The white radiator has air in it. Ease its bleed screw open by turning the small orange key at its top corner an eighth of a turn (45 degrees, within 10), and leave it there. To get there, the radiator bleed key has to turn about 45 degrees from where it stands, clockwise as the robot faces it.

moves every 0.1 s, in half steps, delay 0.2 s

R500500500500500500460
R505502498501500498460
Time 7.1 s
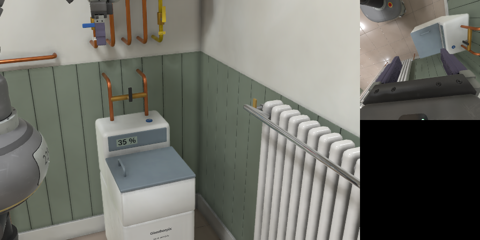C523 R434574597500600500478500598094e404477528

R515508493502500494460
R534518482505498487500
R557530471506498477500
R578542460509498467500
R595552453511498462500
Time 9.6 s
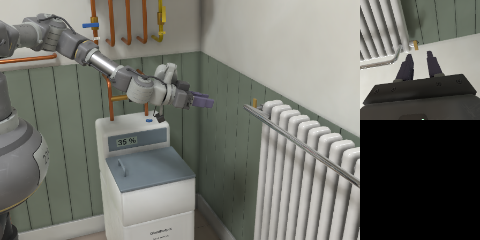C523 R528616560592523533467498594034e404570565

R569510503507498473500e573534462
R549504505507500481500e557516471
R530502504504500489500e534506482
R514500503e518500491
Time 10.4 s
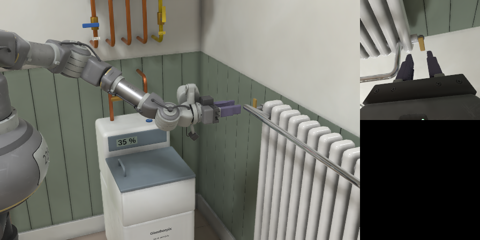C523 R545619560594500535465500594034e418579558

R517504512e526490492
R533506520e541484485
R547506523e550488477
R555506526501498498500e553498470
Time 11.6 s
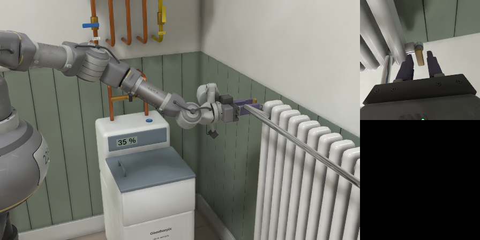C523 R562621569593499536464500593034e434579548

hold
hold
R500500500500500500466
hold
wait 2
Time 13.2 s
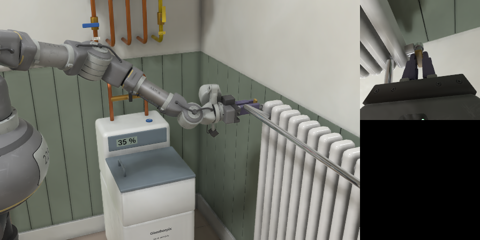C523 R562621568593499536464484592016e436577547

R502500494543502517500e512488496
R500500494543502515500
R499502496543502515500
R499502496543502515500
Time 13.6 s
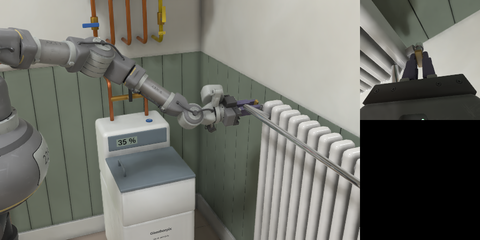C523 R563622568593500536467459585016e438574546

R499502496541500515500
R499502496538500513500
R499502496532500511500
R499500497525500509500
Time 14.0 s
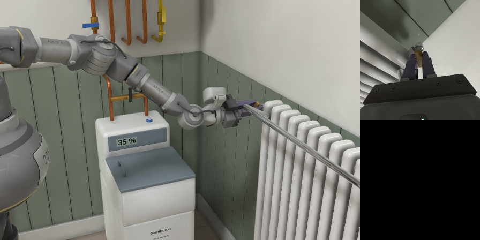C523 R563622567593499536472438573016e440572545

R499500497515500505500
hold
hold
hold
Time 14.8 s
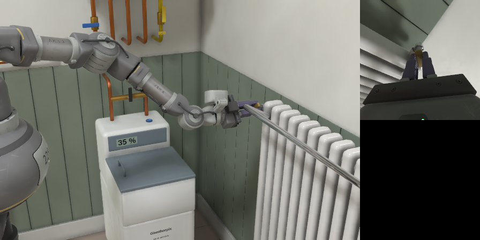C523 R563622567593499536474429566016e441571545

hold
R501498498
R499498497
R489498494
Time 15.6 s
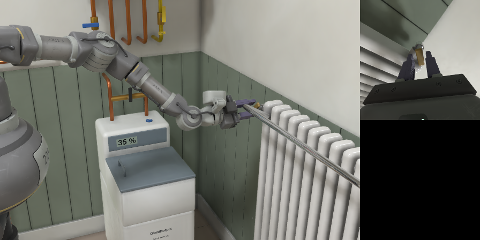C523 R560622565593499536474429565029e439569547

R414498468
R425498472
R442500479
R466500488e478496515
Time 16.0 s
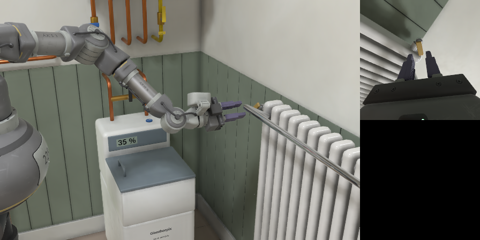C523 R546622560593500536474429566029e431566554

R483500494e487502508
hold
hold
hold
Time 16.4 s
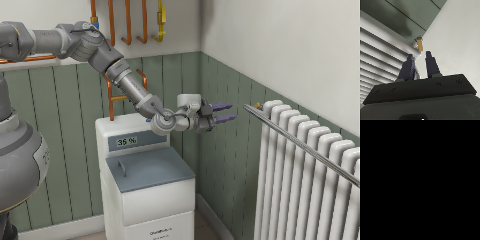C523 R542622559593499536474429566029e428565556

hold
hold
hold
hold
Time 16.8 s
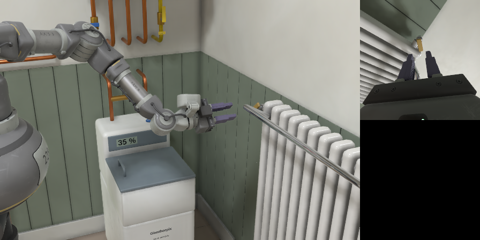C523 R542622559593499536474429566029e428565556

hold
hold
hold
hold
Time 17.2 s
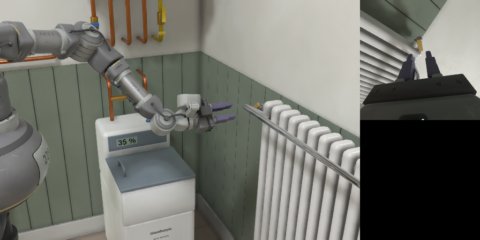C523 R542622559593499536474429566029e428565556

hold
hold
hold
hold
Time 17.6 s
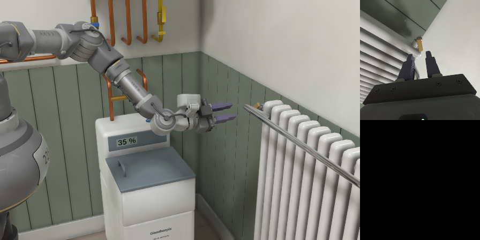C523 R542622559593499536474429566029e428565556

hold
hold
hold
hold
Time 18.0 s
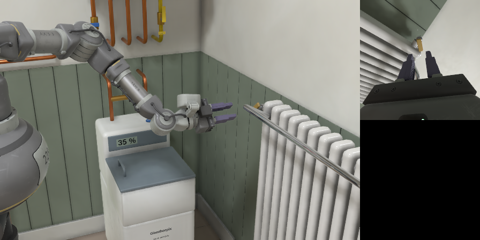C523 R542622559593499536474429566029e428565556

done
